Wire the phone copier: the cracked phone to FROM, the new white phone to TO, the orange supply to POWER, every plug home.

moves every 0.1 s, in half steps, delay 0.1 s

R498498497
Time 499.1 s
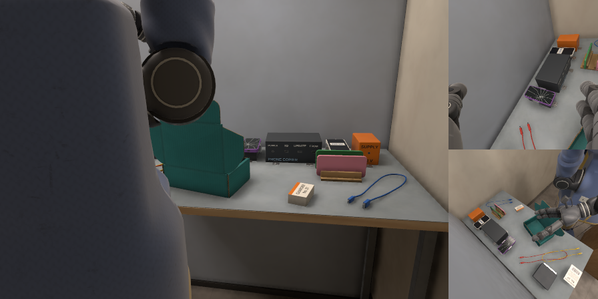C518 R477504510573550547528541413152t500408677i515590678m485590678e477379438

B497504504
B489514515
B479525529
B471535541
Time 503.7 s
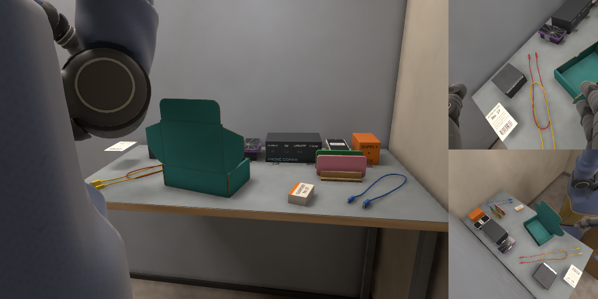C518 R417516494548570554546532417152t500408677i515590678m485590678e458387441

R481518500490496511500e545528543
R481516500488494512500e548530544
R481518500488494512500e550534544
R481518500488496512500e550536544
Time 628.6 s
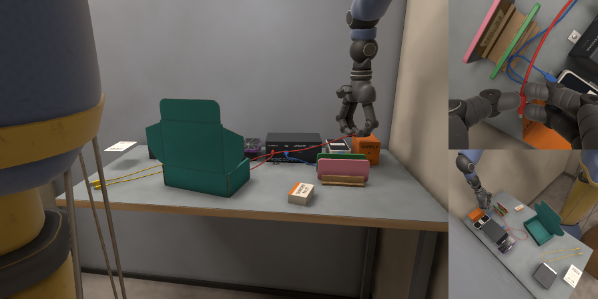C518 R608568485499600500459500591003t500486659i515510661m485512661e588425392

R546514491501428497500
R540518492501426497500
R535522493500428500500e498508534
R524530497500436500500
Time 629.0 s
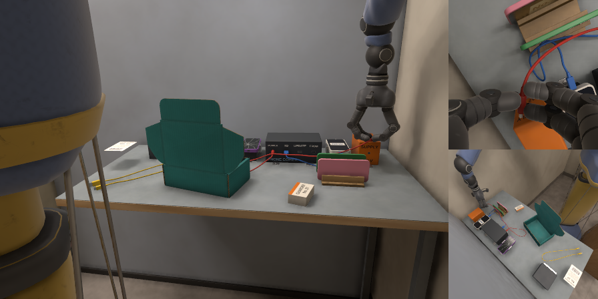C518 R617573483500600499418500557003t500486659i515510661m485512661e587424397

R513540502500448500500
R503544501499462498500
R495536503500472500500
R494528501500480500500
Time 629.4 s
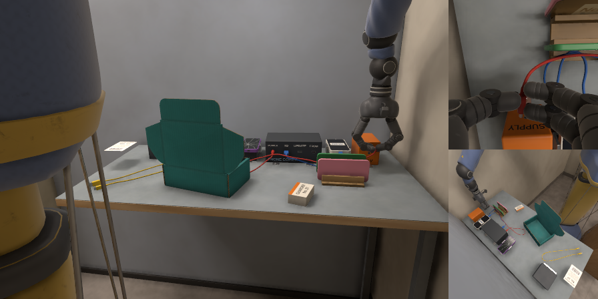C518 R619582484500600499404500528003t500486659i515510661m485512661e587426404

R494520501500488500500
R496508498500494500500
hold
hold
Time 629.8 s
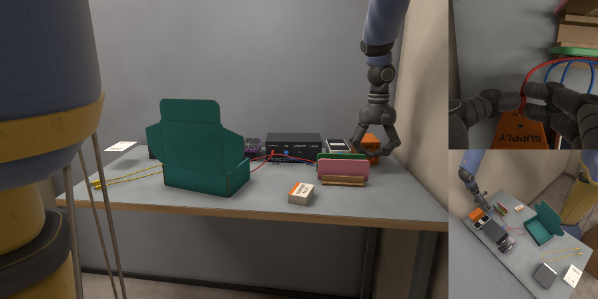C518 R619585484500600498402500522003t500486659i515510661m485512661e586427407

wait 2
R497498499
hold
R497496499
R497496499
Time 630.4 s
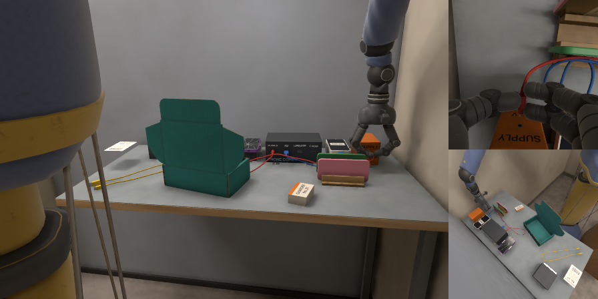C518 R618585485500600498402500522002t500486659i515510661m485512661e586427407

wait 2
R499498503
R502498508502500499500
R503498512
R503498512
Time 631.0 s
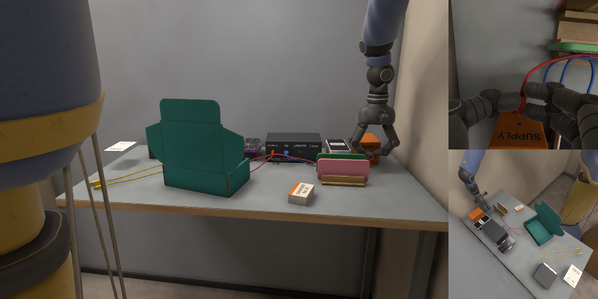C518 R619586486500600499402500522002t500486659i515510661m485512661e586428408

R502500508
R502500503502500499500
R499498503
R498498501
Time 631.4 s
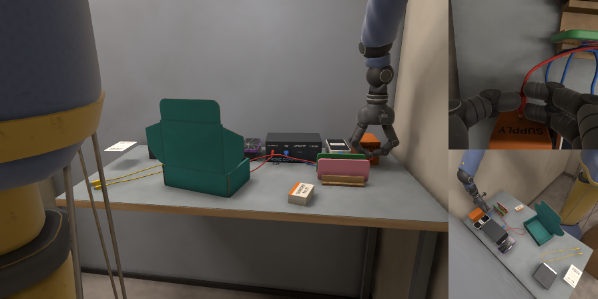C518 R620586488500600499402500522002t500486659i515509661m485512661e586429409

R498498501
R500500500
R498498501
R498496501
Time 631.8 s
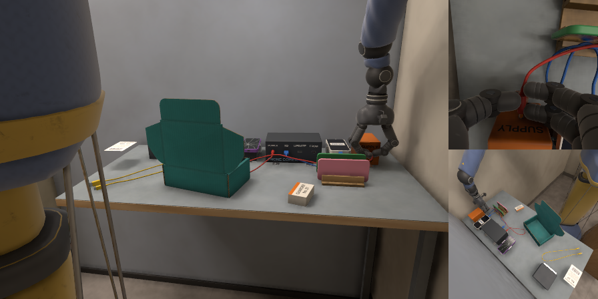C518 R620587489500600500402500522002t500486659i515509661m485512661e586429410

hold
hold
hold
R498498501
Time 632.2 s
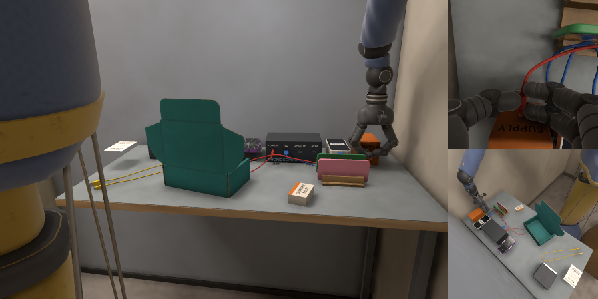C518 R620587489500600500402500522002t500486659i515509661m485511661e586429410

R499498503
R499496505
R499496505
R499496505
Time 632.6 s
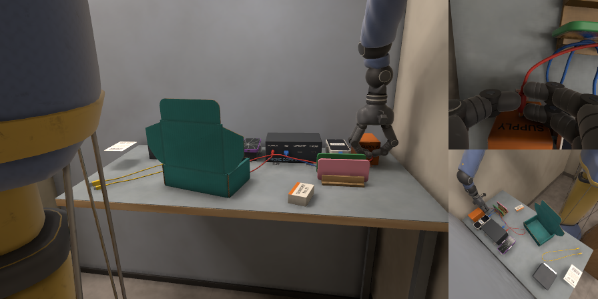C518 R620587490500600500402500522002t500486659i515509660m485511661e585429411

Rt500504498i500496498m500496498
hold
R499498503t500505497
hold
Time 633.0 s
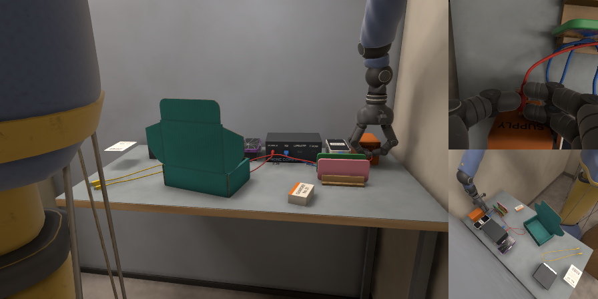C518 R620587490500600500402500522002t500485659i515509660m485511661e585429411

Rt500506496i500495497m500495497
hold
R499496503t500507496i500494497m500494497
hold
R498494504499500498500t500508495i500493496m500493496
R498494504497500488500
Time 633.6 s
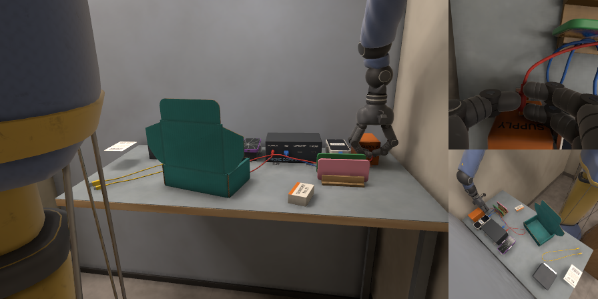C518 R620587490501600499402501522002t500486659i515509660m485511660e585429411

R496496505496500482500
R498496504500500496500t500510495i500492496m500492496
R500496504505500516500
R502496503507500526500t500511494i500492495m500491495
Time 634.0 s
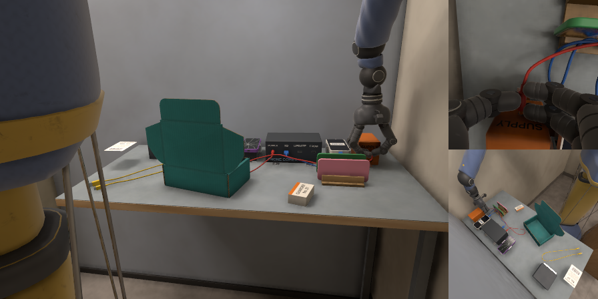C518 R620587490503600499402503522002t500486659i515509661m485511661e585429411

R502496503506500525500
R500496504501502506500t500511493i500490494m500490495
R499494505499502487500
R497494507498500485500
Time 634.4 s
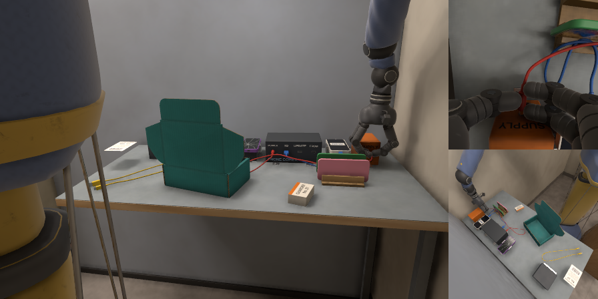C518 R620587490495600500402495521002t500486659i515509661m485511661e585430412

Rt500512492i500489493m500489494
hold
Rt500513491m500488493
R499496505500502500500
Rt500514490i500488492
Rt500511493i500491495m500490495
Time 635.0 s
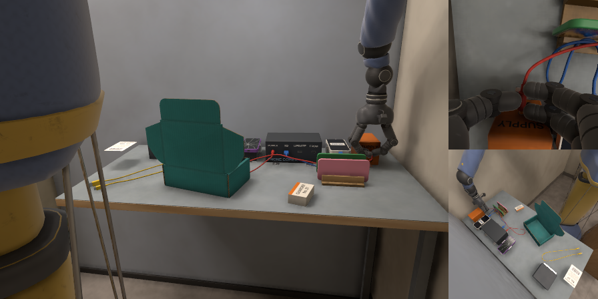C518 R620586490500600500402500521002t500486659i515509661m485511661e585429411

R499496503t500504498i500497498m500497498
R499496498t500499500i500501500m500501500
Rt500498500i500502500m500502500
Rt500496500i500504500m500504500
R498500497500500500500t500495500i500505500m500505500
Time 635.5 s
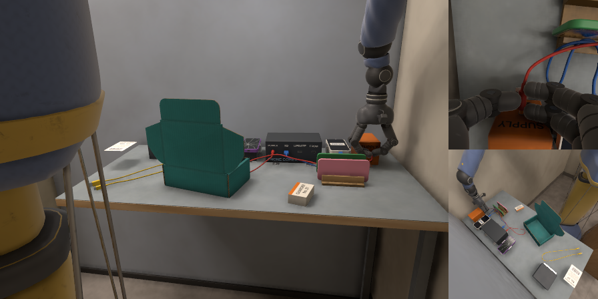C518 R620586490500600500402500521003t500485659i515510661m485512661e585429411

R497502495500498500500t500493499i500511499m500510499
R498504492500496500500t500496500i500511499m500509500
R499504491t500498499i500506499m500505499
R499504491500498500500i500501500m500501500
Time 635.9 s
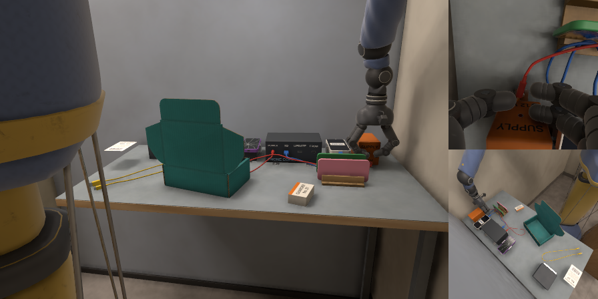C518 R620587490500600500402500520019t500479659i515519660m485520660e585429411

R498502492500498500500m500499500
R498500492502498499500
Ri500499500m500499500
hold
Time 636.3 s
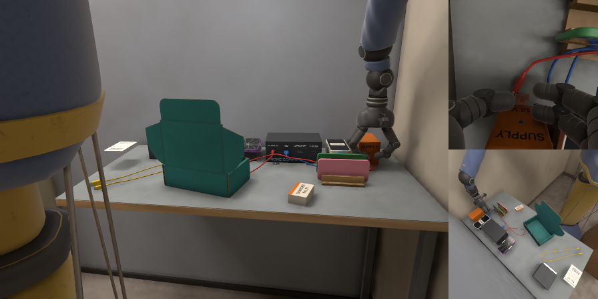C518 R620589488501600500402500518020t500479658i515521660m485521660e585429411

hold
hold
Rt500504500i500496500m500496500
Ri500495500m500495500
Rt500504500i500495500m500495500
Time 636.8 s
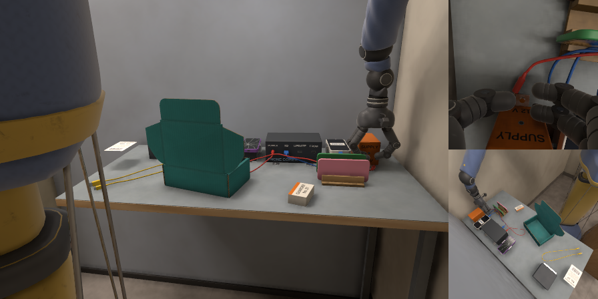C518 R620589488500600500402500518014t500481658i515518660m485518660e585429411

Rt500503500i500495500m500495500
Rt500503500i500495500m500495500
Rt500503500i500495500m500495500
Rt500503500i500495500m500495500
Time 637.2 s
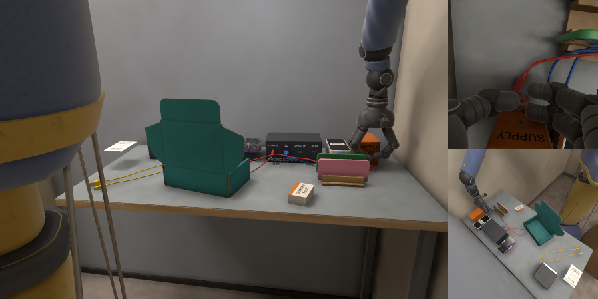C518 R620589488500600500402500518005t500485658i515512660m485512660e585429411

Rt500504500i500495500m500495500
Rt500504500m500496500
Rt500504500
Rt500501500m500499500
